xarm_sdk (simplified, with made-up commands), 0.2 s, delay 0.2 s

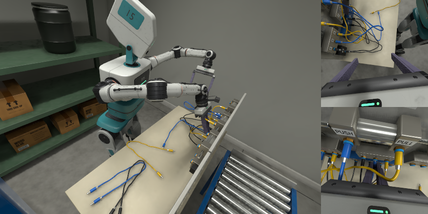R 613 -45 167, 46 -14 -88, -28 -96 1, 12. L 483 281 252, 0 -41 -91, -100 2 0, 128. Base. Camera 503 -760 764, -22 78 -59, 92 36 14
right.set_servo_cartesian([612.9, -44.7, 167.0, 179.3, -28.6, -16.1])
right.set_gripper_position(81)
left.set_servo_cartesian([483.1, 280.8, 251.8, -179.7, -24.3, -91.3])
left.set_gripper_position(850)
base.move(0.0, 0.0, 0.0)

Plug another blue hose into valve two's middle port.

right.set_servo_cartesian([620.7, -49.0, 166.6, 179.8, -28.1, -16.7])
right.set_gripper_position(0)
left.set_servo_cartesian([485.9, 280.2, 250.5, -179.9, -24.2, -91.2])
base.move(0.4, 0.0, 0.0)
